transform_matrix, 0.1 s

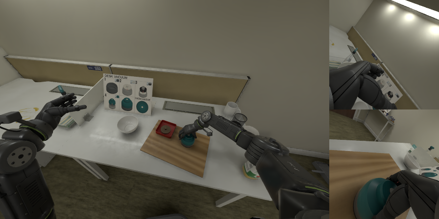R 539 -205 53, 0 1 -100, 7 100 1, 81, tips 12 -15 102, 18 89 104, 3 86 105, -10 86 102, -23 83 88. L 476 254 459, 67 -73 -11, -73 -68 4, 81, tips 13 10 103, 18 -89 104, 3 -89 105, -11 -90 102, -24 -88 86. Base. Camera 135 -9 718, 71 -8 -69, -11 -99 0
right matrix: -0.998 0.070 -0.001 0.539 0.070 0.998 0.006 -0.205 0.001 0.006 -1.000 0.053; gripper: 0.081; thumb: 0.012 -0.015 0.102; index: 0.018 0.089 0.104; middle: 0.003 0.086 0.105; ring: -0.010 0.086 0.102; little: -0.023 0.083 0.088
left matrix: 0.107 -0.735 0.670 0.476 -0.052 -0.677 -0.734 0.254 0.993 0.044 -0.111 0.459; gripper: 0.081; thumb: 0.013 0.010 0.103; index: 0.018 -0.089 0.104; middle: 0.003 -0.089 0.105; ring: -0.011 -0.090 0.102; little: -0.024 -0.088 0.086
base: 0.000 0.000 0.000

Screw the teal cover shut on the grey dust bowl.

right matrix: -0.996 0.084 -0.002 0.539 0.084 0.996 0.002 -0.206 0.002 0.002 -1.000 0.050; gripper: 0.073; thumb: 0.013 0.011 0.106; index: 0.018 0.080 0.106; middle: 0.003 0.085 0.105; ring: -0.011 0.085 0.102; little: -0.023 0.085 0.087
left matrix: 0.106 -0.735 0.670 0.476 -0.054 -0.677 -0.734 0.254 0.993 0.042 -0.111 0.459
